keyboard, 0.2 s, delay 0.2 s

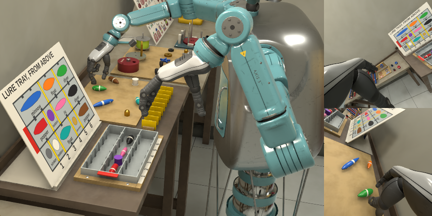R -202 839 1896, -2 100 -2, -80 -3 -60, 19, tips 15 23 124, 15 71 125, 7 43 74. L 50 511 1007, 0 100 0, 100 0 -1, 96, tips 15 12 123, 21 -106 124, 4 -106 125. Base. Camera 900, 2 45 89, 100 -5 0

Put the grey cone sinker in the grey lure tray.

R> a6 w15
